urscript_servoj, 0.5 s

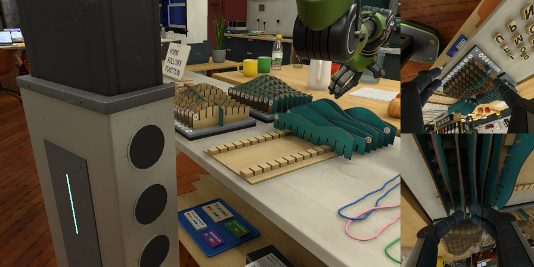R joints 0 21 77 10 -62 -155, 655 -145 137, -3 44 -90, -95 28 17, 11, tips 0 -15 145, 12 14 146, -12 14 146. L joints 68 -5 118 51 -88 147, 338 484 209, 30 -31 -90, 93 31 20, 94, tips 0 56 146, 12 -55 147, -12 -55 146. Torso joints 816. Base. Camera -376 -434 381, 72 60 -36, 64 -77 -1
servoj([0.0030, 0.3597, 1.3495, 0.1775, -1.0788, -2.7041]) # right
rq_move(232) # right
set_thumb([0.000, -0.015, 0.145]) # right
set_index([0.012, 0.014, 0.146]) # right
set_middle([-0.012, 0.014, 0.146]) # right
servoj([1.1939, -0.0931, 2.0571, 0.8983, -1.5341, 2.5594]) # left
rq_move(64) # left
set_thumb([0.000, 0.056, 0.146]) # left
set_index([0.012, -0.055, 0.147]) # left
set_middle([-0.012, -0.055, 0.146]) # left
set_torso([0.816])
set_base([0.000, 0.000, 0.0000])

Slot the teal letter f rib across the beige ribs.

servoj([0.0078, 0.3612, 1.3058, 0.1968, -1.0399, -2.7299]) # right
set_thumb([0.000, -0.014, 0.145]) # right
set_index([0.012, 0.013, 0.146]) # right
set_middle([-0.012, 0.013, 0.146]) # right
rq_move(63) # left
set_middle([-0.012, -0.056, 0.146]) # left
set_base([0.000, 0.000, -0.0002])
